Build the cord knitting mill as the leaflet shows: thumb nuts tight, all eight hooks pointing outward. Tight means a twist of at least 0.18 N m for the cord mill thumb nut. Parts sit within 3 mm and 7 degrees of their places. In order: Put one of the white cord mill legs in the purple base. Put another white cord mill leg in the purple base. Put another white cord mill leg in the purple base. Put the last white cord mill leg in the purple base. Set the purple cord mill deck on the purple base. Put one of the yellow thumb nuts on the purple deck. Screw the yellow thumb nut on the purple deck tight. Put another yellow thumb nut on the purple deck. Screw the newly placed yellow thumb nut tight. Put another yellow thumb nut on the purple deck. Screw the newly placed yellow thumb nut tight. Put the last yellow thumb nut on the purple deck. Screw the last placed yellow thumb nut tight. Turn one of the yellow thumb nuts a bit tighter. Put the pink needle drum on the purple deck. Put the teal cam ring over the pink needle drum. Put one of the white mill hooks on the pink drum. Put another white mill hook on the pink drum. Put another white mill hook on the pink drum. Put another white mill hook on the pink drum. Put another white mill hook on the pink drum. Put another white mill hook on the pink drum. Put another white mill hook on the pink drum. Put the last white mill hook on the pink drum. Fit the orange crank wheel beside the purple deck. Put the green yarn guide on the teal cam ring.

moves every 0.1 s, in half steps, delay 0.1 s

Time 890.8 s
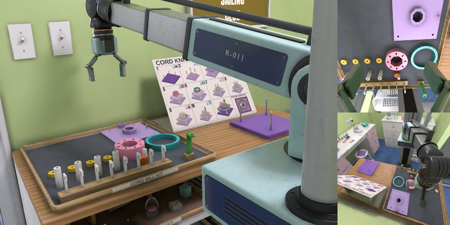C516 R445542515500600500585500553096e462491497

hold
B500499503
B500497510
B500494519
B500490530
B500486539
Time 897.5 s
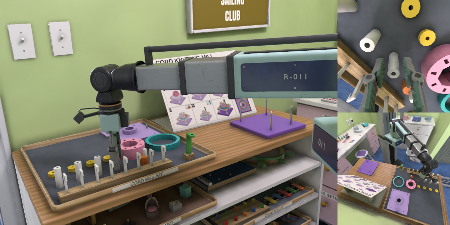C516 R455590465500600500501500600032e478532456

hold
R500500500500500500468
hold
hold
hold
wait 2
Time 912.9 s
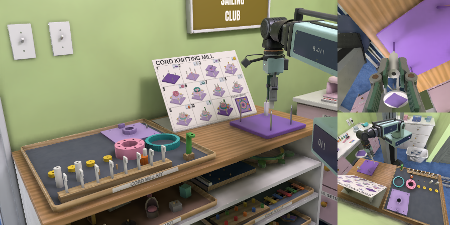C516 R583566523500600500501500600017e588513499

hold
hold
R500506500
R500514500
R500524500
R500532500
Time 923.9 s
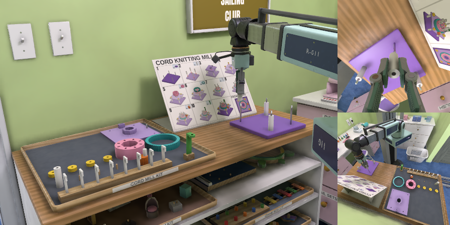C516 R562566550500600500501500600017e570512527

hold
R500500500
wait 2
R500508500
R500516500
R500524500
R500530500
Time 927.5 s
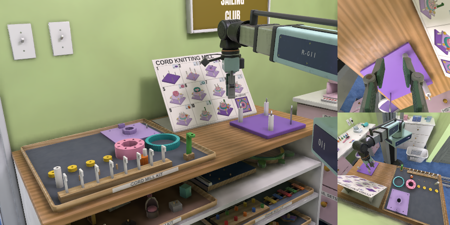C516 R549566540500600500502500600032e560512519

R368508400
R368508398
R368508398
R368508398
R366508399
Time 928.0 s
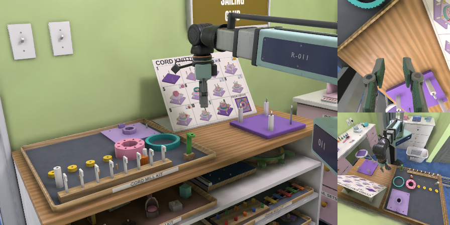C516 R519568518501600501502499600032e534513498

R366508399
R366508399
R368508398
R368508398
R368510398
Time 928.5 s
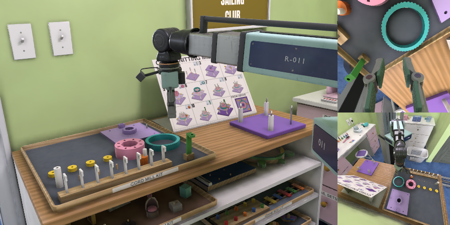C516 R491569497501600501501499600032e510515481

R366510399
R366508399
R366508399
R368508398
R368508398
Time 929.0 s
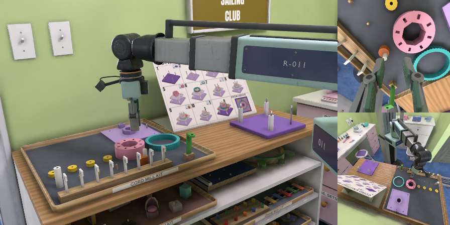C516 R466571478501600501502499600032e491516468

R368508400
R366508400
R368508400
R370508400
R379512407
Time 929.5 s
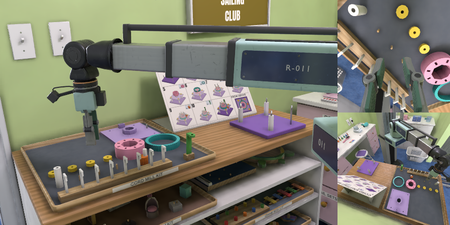C516 R439573457501600501502499600032e465517451

R395520418
R420528439
R452536463
R475534481
R491524493
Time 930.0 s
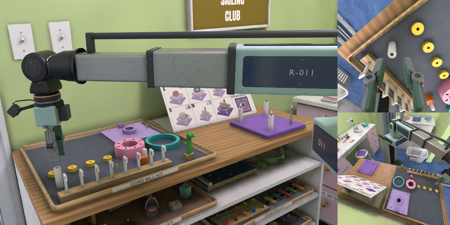C516 R421578443500600500502500600032e445522438

hold
hold
hold
R500522500
R500542500
R500558500
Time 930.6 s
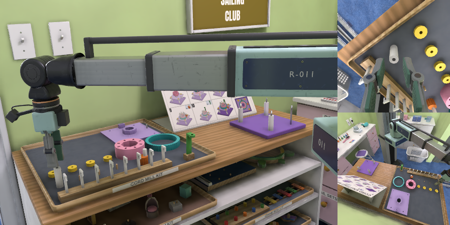C516 R420581443500600500502500600032e445526438

R500556500
R500538500
hold
hold
R500502500
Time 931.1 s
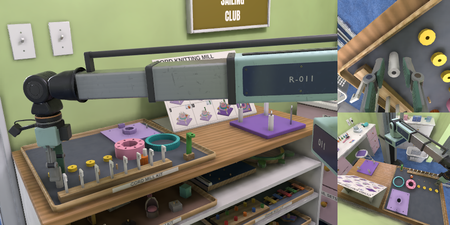C516 R420590443500600500502500600032e445532438

hold
hold
R500500500500500500468
hold
hold
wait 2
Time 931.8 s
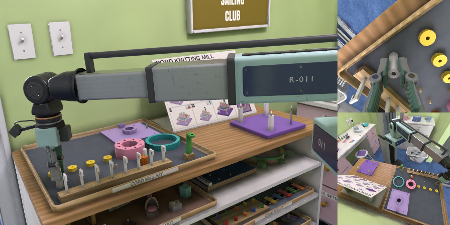C516 R420590443500600500502500600017e445532438

hold
R500488500
R500470500
R505442503
R515418508500498500500
R539416520500494500500
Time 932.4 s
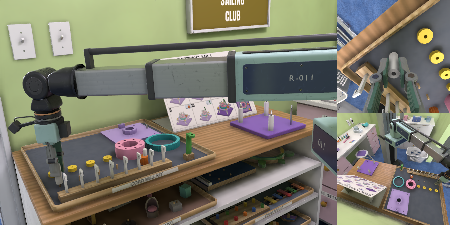C516 R420586443500600500502500600017e445529438

R572434536500490500500
R603458552500486500500
R625476564500484500500
R637484569500482500500
R644486572500482500500
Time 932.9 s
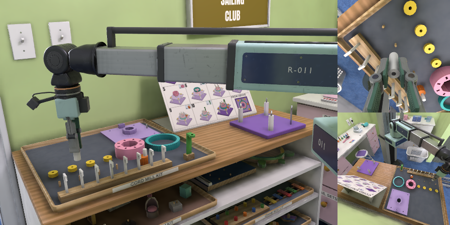C516 R438573452500600500493500600017e465517446

R646488573500482498500
R644486574502482498500
R644486574502480498500
R644486572502480500500
R646486571500480500500
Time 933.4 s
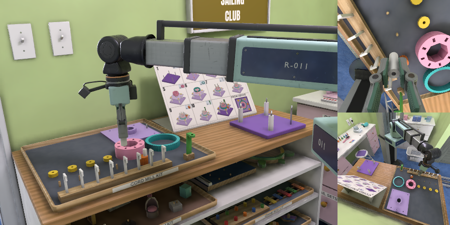C516 R465570466500600500481500598017e488516456

R646486571500480500500
R644488574500482498500
R644488574502482498500
R644488574502482498500
R646486573502480500500
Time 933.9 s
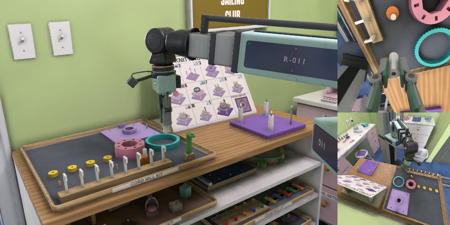C516 R495568481500600499468500595017e516514467

R646486573502480500500
R644486574502480500500
R644486574502482498500
R644486574500482498500
R644486574500482498500
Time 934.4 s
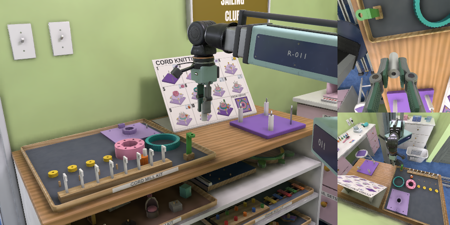C516 R525565496499600500455500589017e542512477

R646486573500480498500
R646486573502480498500
R646486573502480498500
R645486576502482498500
R645486576502482498500
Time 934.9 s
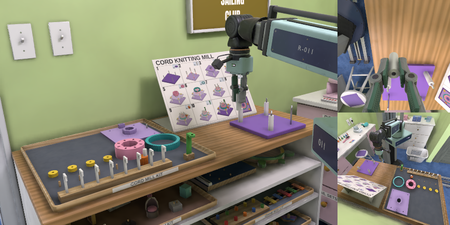C516 R555562510499600500443500582017e566509488

R645486576502482498500
R645488576502480498500
R644488574500480498500
R640488572500482498500
R627498566500484498500
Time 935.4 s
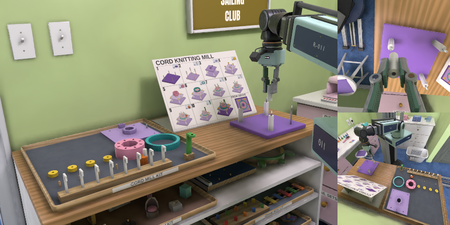C516 R585559525499600500432500574017e590507501

R605520557502486498500
R577538541502490498500
R544546524
R520538511
R505524503
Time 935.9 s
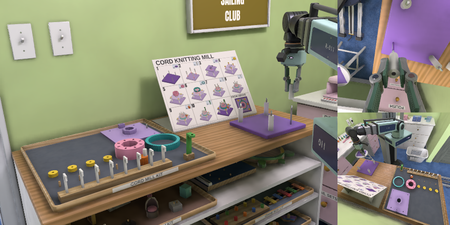C516 R606563536500600500426500567017e606510511

R500510502500500500500
hold
hold
hold
R500510500
R500518502
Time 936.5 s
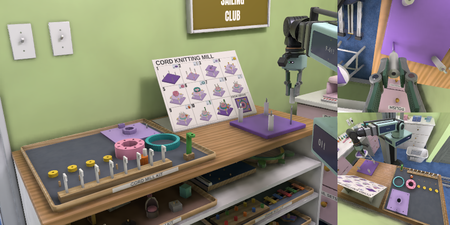C516 R606566536500600500426500567017e606513511

R500524502
R500528500
R500544500
R500564500
R500576500
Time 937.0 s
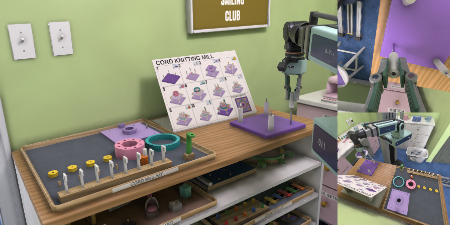C516 R606571536500600500426500567017e606516511

R500578500
R500564500
R500546500
R500526500
hold
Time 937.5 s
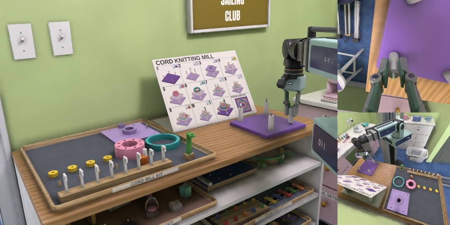C516 R606585536500600500426500567017e606528511

hold
hold
R500500500500500500540
R500500500500500500540
R500500500500500500540
R500500500500500500540
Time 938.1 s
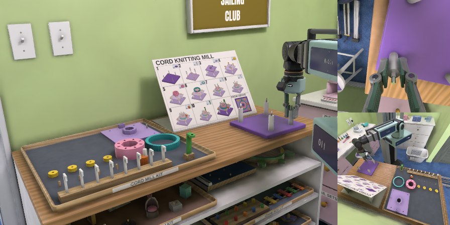C516 R606587536500600500426500567032e606529511

R500500500500500500532
hold
hold
hold
R500496500
R500480500
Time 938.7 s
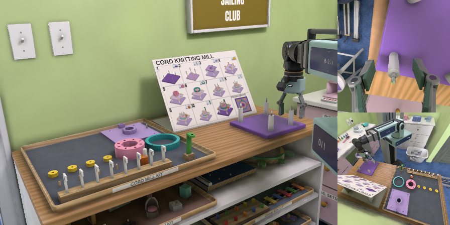C516 R606587536500600500426500567064e606529511

R500458500
R500434500
R498416500
R490406499500498500500
R475406496
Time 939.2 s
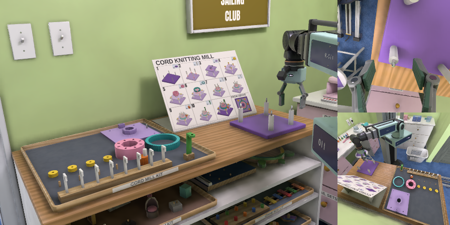C516 R606574536500600500426500567064e606518511

R444432490498494500500
R409462485498490500500
R376492484500488500500
R356508481500486500500
R344514483500484502500
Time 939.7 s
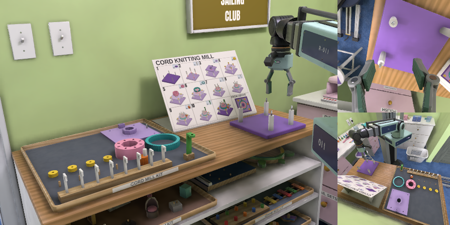C516 R591565534500600500422500563064e596511510

R340516483500484502500
R338516485500484502500
R338516487500484502500
R337516492500484502500
R337516494500484502500
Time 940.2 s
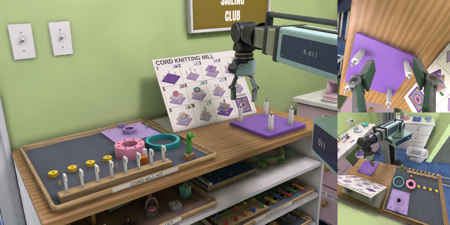C516 R554569531500600500415500552064e564514508

R336516496500484502500
R336516498498484502500
R337516502498484500500
R337516506500484500500
R337516508500484502500
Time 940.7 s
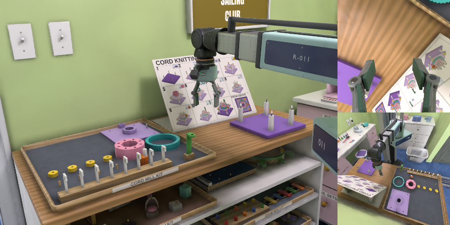C516 R521572531501600500409501542064e534517510

R340516510500484502500
R340516511500484502500
R338516514500484502500
R339516516500484502500
R339514520500484502500
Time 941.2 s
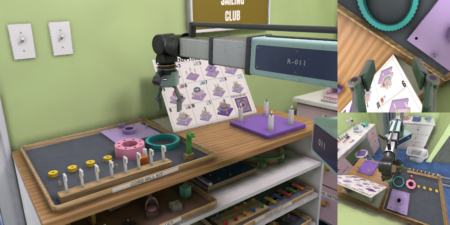C516 R491575533500600500405500533064e510519514

R343514521500486500500
R352518522500486500500
R376534520500488500500
R403550516500490502500
R441556511
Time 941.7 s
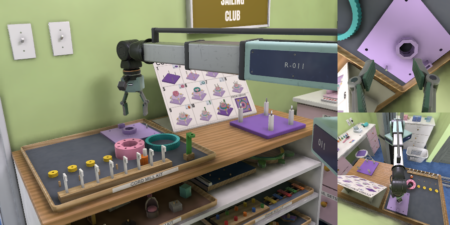C516 R461579538501600500403501523064e481522520

R470550504
R490534501
hold
hold
hold
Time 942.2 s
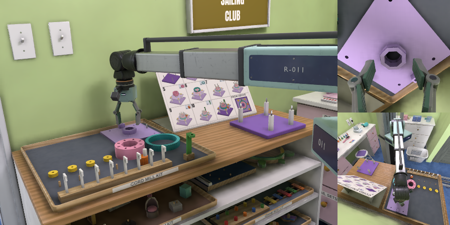C516 R455587539500600501402500521064e474530522

hold
R502516500
R502532500
R502542500
R502540500
R500526500
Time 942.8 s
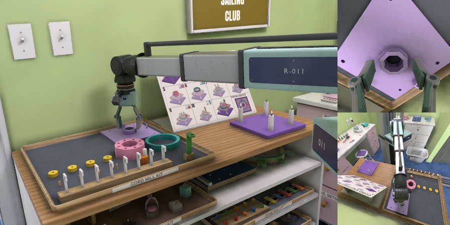C516 R455592539500600501402500521064e474533522

hold
hold
R500502500
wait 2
R500500500498500500460
R500500500498500500460
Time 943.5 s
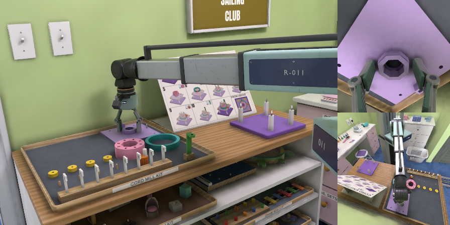C516 R455595539500600501402500521064e474536522

R500500500500500500460
R500500500500500500460
R500500500500500498490
R500500500500500498490
R500490500500500498490
R500470500
R500438500
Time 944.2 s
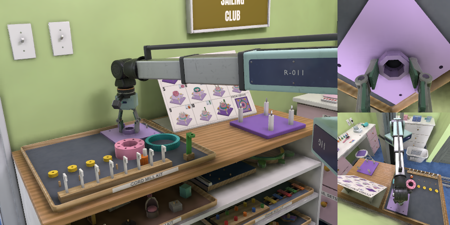C516 R455595539500600500402500521050e474536522

R500404500
R500376500
R500356500
R500344500
R502342500
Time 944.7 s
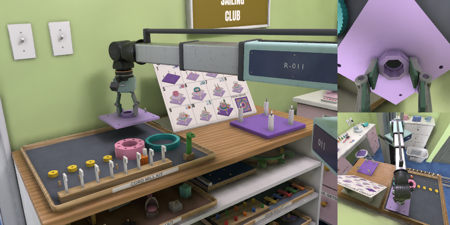C516 R455572539500600500402500521050e474514522

R507354495500504500500
R521374489500512500500
R545408475500530500500
R575450461500550500500
R603488446500570500500
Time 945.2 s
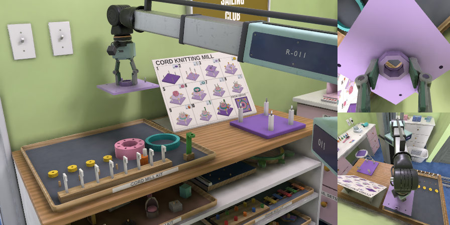C516 R458547537500600500404500528050e476495521

R624510437500584500500
R638520437500594500500
R647522440500598500500
R652524449500602500500
R653524457500604500500
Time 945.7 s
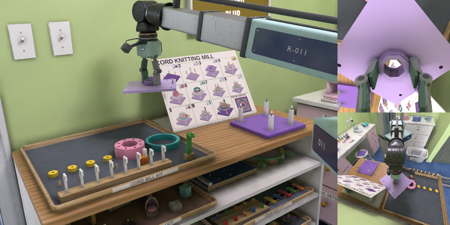C516 R483548525500600500435500576050e501496508

R655524469500608500500
R657524479500610500500
R656524489500610500500
R658524499500610498500
R657524511498610498500
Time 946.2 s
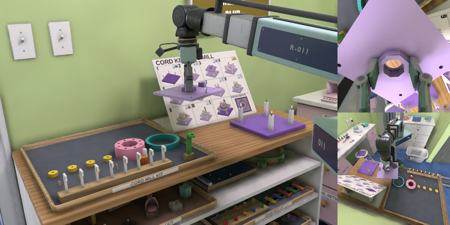C516 R518554519499600501514500599050e536502499

R655524524498610498500
R655524534500608500500
R652524544500606498500
R649524553500606498500
R645524564500604498500
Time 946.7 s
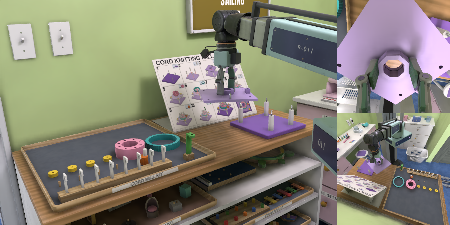C516 R547559523499600500575501566050e558506501

R640522572500600498500
R635520577502596498500
R622524575502588498500
R605530567502574498500
R576536551500556500500
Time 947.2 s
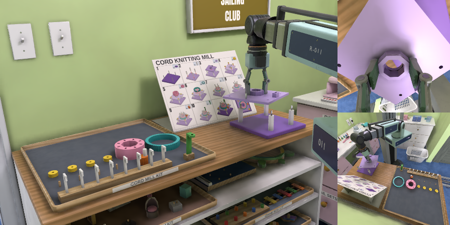C516 R576564537500600500600500501050e582510513

R547540533500534500500
R523534517
hold
R502508502
hold
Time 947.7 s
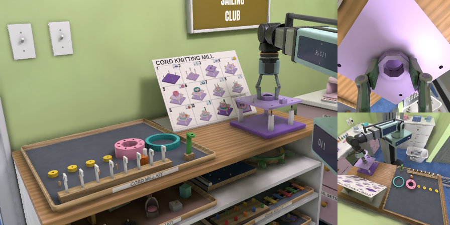C516 R586571545500600500597500475050e590516520

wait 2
R498502500
R498506500
R498510500500502498500
R498512500
R500512500
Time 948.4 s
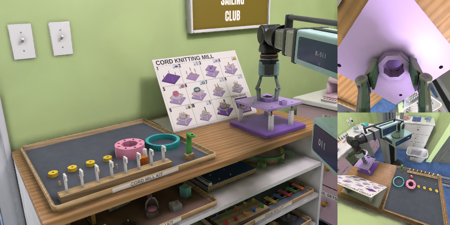C516 R586573545500600500597500475050e590518520

R500514500500500500500
R500514500
R500512500
R498508500
hold
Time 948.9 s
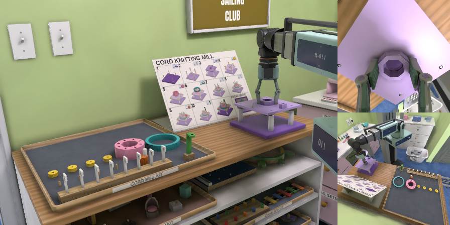C516 R586576545500600500597500475050e589520520

R500500498
hold
R502502498
hold
R502502500
R500500502
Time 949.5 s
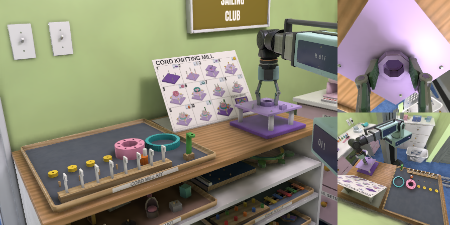C516 R586576544500600500597500475050e590520520

hold
hold
R500502498
R500506498
R500508498
hold
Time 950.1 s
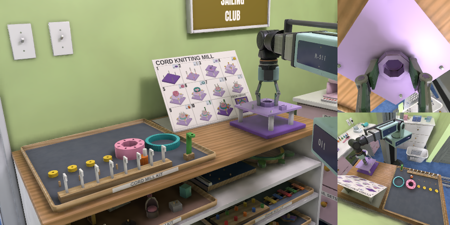C516 R586577544500600500597500475050e590521520

R500502500
hold
hold
R500500500500500500514
hold
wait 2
